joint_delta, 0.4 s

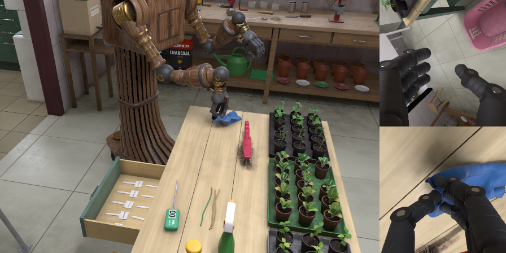R joints 28 -11 81 -5 -112 -75, 583 -133 845, -5 9 -100, 19 98 8, 0, tips 0 -11 144, 23 -2 145, 0 7 148, -23 1 145. L joints 15 22 129 21 -104 2, 558 300 1032, 60 0 -80, -78 20 -59, 37, tips 0 28 145, 23 -26 146, 0 -26 146, -23 -26 147. Torso joints 777. Camera 1383 -1513 1767, -49 69 -53, 81 59 2

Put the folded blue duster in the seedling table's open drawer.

R438557670580499456499t500506497i500499500m500491497r500500500 L500499500499500499501t500500500i500500500m500500500r500500499
